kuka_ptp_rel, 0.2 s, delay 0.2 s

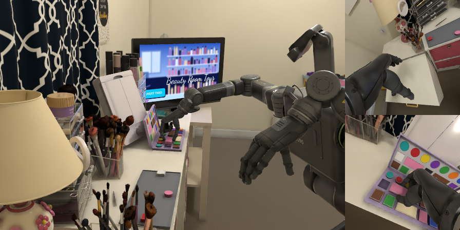R joints 84 95 -79 106 78 -46 39, 481 -494 30, 6 20 -98, 95 -32 0, 16, tips 15 25 124, 15 69 125, 7 44 65, -10 42 57, -22 41 52. L joints 114 74 -65 124 84 -94 48, 444 306 228, 0 0 -100, -100 0 0, 96, tips 15 12 123, 21 -106 124, 4 -106 125, -13 -107 122, -28 -104 102. Torso joints 144. Camera 837 956 568, -24 -93 -28, -97 24 3

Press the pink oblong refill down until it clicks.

R: GRIP(20.7)
R: SET_thumb({thumb_x -0.1, thumb_y -2.7, thumb_z 0.1})
R: SET_middle({middle_x 0.0, middle_y 0.0, middle_z 5.4})
R: SET_ring({ring_x 0.3, ring_y -0.3, ring_z 3.9})
R: SET_little({little_x -0.5, little_y -1.2, little_z 2.8})
